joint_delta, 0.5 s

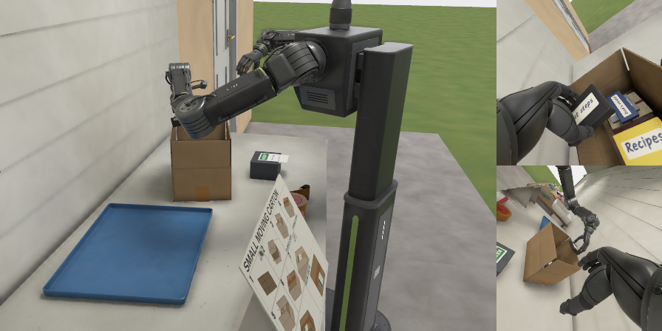R joints 85 56 -89 74 -35 70 87, 557 -232 354, 14 35 -93, -11 94 33, 70, tips 13 -2 104, 17 80 105, 4 81 105, -10 82 102, -23 82 89. L joints 50 43 -48 100 64 -69 2, 555 154 269, -4 -2 -100, -76 65 2, 60, tips 13 -12 104, 18 -84 104, 3 -85 105, -11 -80 102, -23 -79 90. Torso joints 824. Base. Camera -535 1272 746, 54 -75 -40, -81 -59 1

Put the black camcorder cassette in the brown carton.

R500501500501500499500500t500500500m500500500r499501500l500501500 L464387437420433574454485t503462486i499529500m500510500r500503500l500500500 B500500500
